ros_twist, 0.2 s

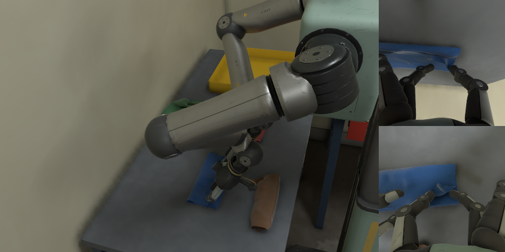R 366 -76 40, 51 -2 -86, -1 -100 2, 30, tips 0 -25 145, 23 102 130, 0 23 146, -23 100 131. L 364 98 41, 52 -2 -86, 1 100 -2, 31, tips 0 25 145, 23 -103 129, 0 -24 147, -23 -102 129. Base. Camera 60 932 998, 32 -73 -61, -94 -35 -7

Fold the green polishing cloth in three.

right_twist: {linear: {x: -0.005, y: -0.008, z: 0.004}, angular: {x: 0.00, y: 0.00, z: 0.00}}
right_gripper: {position: 0.030}
right_thumb: {thumb_x: 0.000, thumb_y: 0.000, thumb_z: 0.000}
right_index: {index_x: 0.000, index_y: 0.000, index_z: 0.000}
right_middle: {middle_x: 0.000, middle_y: 0.000, middle_z: 0.000}
right_ring: {ring_x: 0.000, ring_y: 0.000, ring_z: 0.000}
left_twist: {linear: {x: -0.004, y: 0.009, z: 0.003}, angular: {x: 0.00, y: 0.00, z: 0.00}}
left_gripper: {position: 0.031}
left_thumb: {thumb_x: 0.000, thumb_y: 0.000, thumb_z: 0.000}
left_index: {index_x: 0.000, index_y: 0.000, index_z: 0.000}
left_middle: {middle_x: 0.000, middle_y: 0.000, middle_z: 0.000}
left_ring: {ring_x: 0.000, ring_y: 0.000, ring_z: 0.000}
cmd_vel: {linear: {x: 0.000, y: 0.000}, angular: {z: 0.00}}
